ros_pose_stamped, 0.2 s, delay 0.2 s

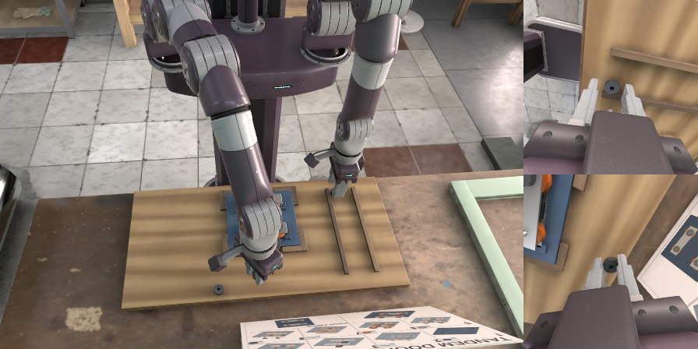R 560 -25 70, 0 0 -100, 82 57 0, 21. L 328 200 48, -1 0 -100, 100 2 -1, 36. Base. Camera 938 -75 899, -61 8 -79, 10 100 3
right_pose: {position: {x: 0.5597, y: -0.0247, z: 0.0695}, orientation: {x: 0.465, y: 0.885, z: 0.002, w: 0.001}}
right_gripper: {position: 0.0206}
left_pose: {position: {x: 0.3276, y: 0.2003, z: 0.0477}, orientation: {x: -0.700, y: -0.714, z: 0.004, w: 0.001}}
left_gripper: {position: 0.0364}
base: {forward: 0.0000, left: 0.0000, turn_left: 0.000}

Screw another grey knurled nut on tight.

right_pose: {position: {x: 0.4703, y: -0.0308, z: 0.0905}, orientation: {x: 0.114, y: 0.994, z: 0.001, w: -0.002}}
right_gripper: {position: 0.0000}
left_pose: {position: {x: 0.3268, y: 0.2003, z: 0.0481}, orientation: {x: -0.700, y: -0.714, z: 0.004, w: 0.001}}
